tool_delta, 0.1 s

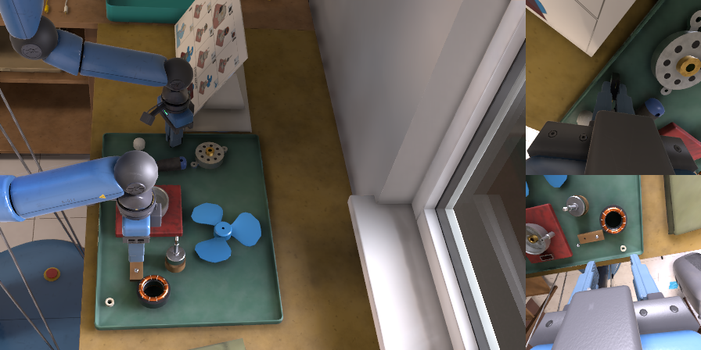R -95 1197 780, 0 100 0, 10 0 -99, 50. L -50 1367 1213, 0 100 0, 57 0 -82, 10. Base. Camera 1399, 10 77 63, 99 -13 0

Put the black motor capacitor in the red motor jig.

L500500497500500500490 B500500500
